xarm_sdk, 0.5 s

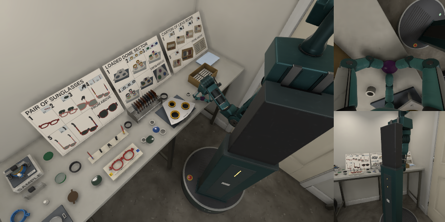R 271 265 -1, 0 0 -100, -100 -1 0, 32, tips 0 -24 136, 21 12 135, -21 12 136. Base. Camera -548 277 965, 55 16 -82, 30 -95 2
arm.set_servo_cartesian([270.5, 265.3, -0.6, -180.0, 0.1, -89.5])
arm.set_gripper_position(183)
arm.move_thumb(0.0, -24.0, 135.9)
arm.move_index(21.0, 12.1, 135.3)
arm.move_middle(-21.2, 12.3, 135.7)
base.move(0.0, 0.0, 0.0)

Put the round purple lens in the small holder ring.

arm.set_servo_cartesian([256.1, 284.2, 42.8, -179.9, 0.1, -86.3])
arm.set_gripper_position(99)
arm.move_thumb(0.0, -21.3, 134.5)
arm.move_index(18.0, 11.1, 134.3)
arm.move_middle(-18.2, 10.3, 133.8)
base.move(0.2, 0.0, 0.0)
